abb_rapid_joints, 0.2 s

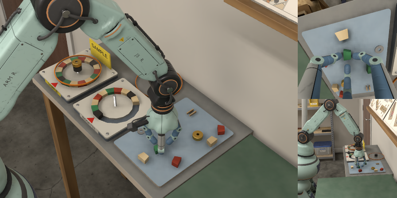R joints 15 30 110 3 33 -67, 439 -122 33, 0 0 -100, 65 76 0, 31, tips 0 -24 146, 20 12 146, -20 11 146. Torso joints 289. Base. Camera -82 -757 1002, 43 58 -69, 80 -60 -1
MoveAbsJ [15.0,30.1,110.1,3.4,33.0,-67.2], vmax, fine, tool0;
g_MoveTo 31.2;
Set_thumb [0.0,-24.4,146.0];
Set_index [20.4,11.8,146.0];
Set_middle [-19.8,11.5,145.8];
Set_torso [289.3];
Set_base [0.0,0.0,0.0];

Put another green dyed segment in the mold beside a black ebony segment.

MoveAbsJ [14.9,30.6,110.2,3.4,32.3,-67.3], vmax, fine, tool0;
g_MoveTo 27.1;
Set_thumb [0.0,-22.2,145.9];
Set_index [18.3,10.6,145.8];
Set_middle [-18.7,10.6,146.4];
